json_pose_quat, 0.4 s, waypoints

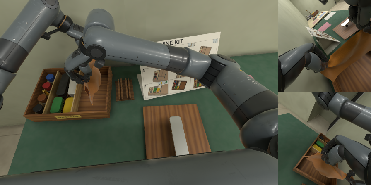R 440 167 262, 0 0 -100, 4 100 0, 0, tips 17 44 121, 24 57 124, 6 54 123, -14 43 57. L 610 164 235, 1 0 -100, 3 100 0, 0, tips 18 -43 122, 24 -57 125, 6 -54 124, -14 -43 57. Base. Head -6 58. Camera 119 -7 661, 52 -5 -85, -10 -100 0
{"right": {"position": [0.440, 0.167, 0.262], "rotation": [0.002, -0.018, -1.000, 0.000], "gripper": 0.000, "thumb": [0.017, 0.044, 0.121], "index": [0.024, 0.057, 0.124], "middle": [0.006, 0.054, 0.123], "ring": [-0.014, 0.043, 0.057]}, "left": {"position": [0.610, 0.164, 0.235], "rotation": [0.004, 0.015, 1.000, -0.001], "gripper": 0.000, "thumb": [0.018, -0.043, 0.122], "index": [0.024, -0.057, 0.125], "middle": [0.006, -0.054, 0.124], "ring": [-0.014, -0.043, 0.057]}, "base": [0.000, 0.000, 0.000], "head": [-0.099, 1.018]}

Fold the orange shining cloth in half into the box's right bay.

{"right": {"position": [0.441, 0.155, 0.263], "rotation": [0.002, -0.025, -1.000, 0.000], "thumb": [0.020, 0.062, 0.113], "index": [0.023, 0.045, 0.119], "middle": [0.006, 0.046, 0.119], "ring": [-0.013, 0.043, 0.056]}, "left": {"position": [0.611, 0.151, 0.237], "rotation": [0.004, 0.020, 1.000, -0.001], "thumb": [0.020, -0.063, 0.113], "index": [0.023, -0.043, 0.119], "middle": [0.006, -0.044, 0.119], "ring": [-0.013, -0.043, 0.057]}, "head": [-0.096, 1.018]}
